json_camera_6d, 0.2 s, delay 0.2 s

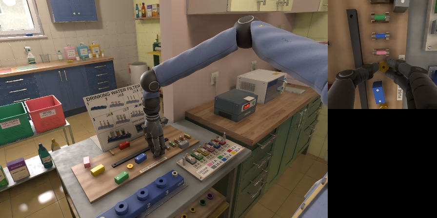R -43 206 950, 4 91 41, 56 32 -76, 15, tips 0 -19 176, 15 19 178, -15 18 177. Base. Camera 596, -4 -91 -41
{"arm": {"position": [-0.043, 0.206, 0.950], "rotation": [0.825, -0.262, 0.501, 0.563, 0.316, -0.763], "gripper": 0.015, "thumb": [0.000, -0.019, 0.176], "index": [0.015, 0.019, 0.178], "middle": [-0.015, 0.018, 0.177]}, "base": [0.000, 0.000, 0.000]}

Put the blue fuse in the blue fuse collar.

{"arm": {"position": [-0.042, 0.215, 0.932], "rotation": [0.825, -0.262, 0.501, 0.564, 0.316, -0.763], "gripper": 0.000, "thumb": [0.000, -0.013, 0.173], "index": [0.015, 0.013, 0.176], "middle": [-0.015, 0.015, 0.176]}, "base": [0.000, 0.000, 0.000]}
